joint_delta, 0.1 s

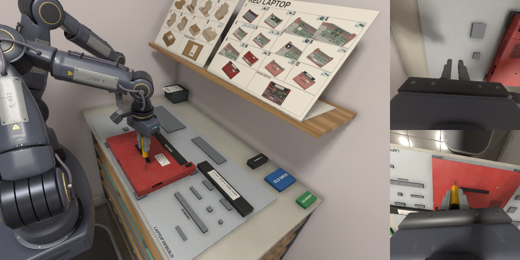R joints -85 64 -93 112 46 75 144, 366 -83 148, 0 0 -100, -24 97 0, 16. L joints -32 27 -57 105 5 52 -22, 420 323 103, 0 0 -100, 0 -100 0, 15. Torso joints 457. Base. Camera 134 -632 620, 53 64 -55, 81 -58 10

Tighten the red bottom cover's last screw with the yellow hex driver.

R498478512499479487435484 B500500500
